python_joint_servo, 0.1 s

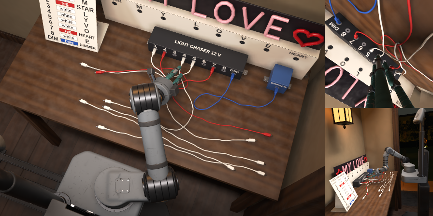R joints 69 -101 48 126 60 -64 103, 622 -29 84, 85 -13 -51, -50 9 -86, 26. Torso joints 739. Base. Camera -74 -238 1522, 34 14 -93, 35 -94 -1
arm.servo_j([1.207, -1.758, 0.842, 2.192, 1.050, -1.122, 1.805])
arm.gripper.move(0.026)
torso.move(0.739)
base.move(0.000, 0.000, 0.000)

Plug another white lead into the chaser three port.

arm.servo_j([1.213, -1.901, 0.824, 2.271, 1.358, -1.196, 1.860])
